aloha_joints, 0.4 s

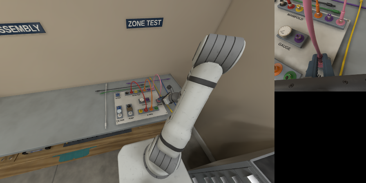R joints 45 26 136 87 43 -155, 454 -174 61, 62 35 -70, 50 -86 2, 10. Torso joints 462. Base. Head -13 46. Camera 3 132 674, 68 -16 -72, -22 -97 0
[0.779, 0.445, 2.378, 1.526, 0.758, -2.712, 0.09, 0.462, 0.000, 0.000, 0.000, -0.225, 0.802]

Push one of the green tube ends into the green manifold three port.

[0.780, 0.446, 2.380, 1.528, 0.759, -2.716, 0.24, 0.462, 0.000, 0.000, 0.000, -0.225, 0.802]
